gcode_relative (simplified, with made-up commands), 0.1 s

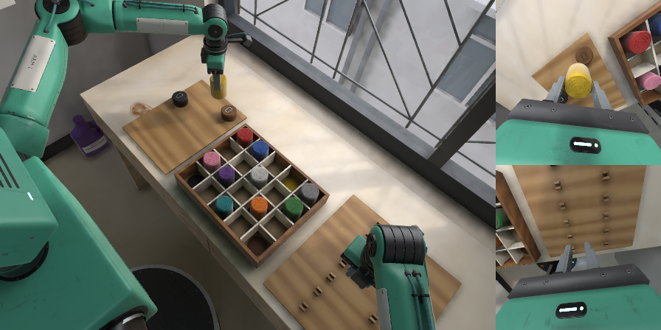R 503 -381 189, 0 0 -100, 1 -100 0, 25. L 683 304 172, 0 0 -100, -71 -71 0, 52. Base. Camera 191 -337 935, 38 38 -85, 73 -68 2

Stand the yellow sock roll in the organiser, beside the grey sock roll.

T1 G91 G1 X0.0 Y-0.3 Z-0.1
T2 G91 G1 X-2.3 Y-23.5 Z-0.1 A0.0 B0.0 C0.0 S42.2
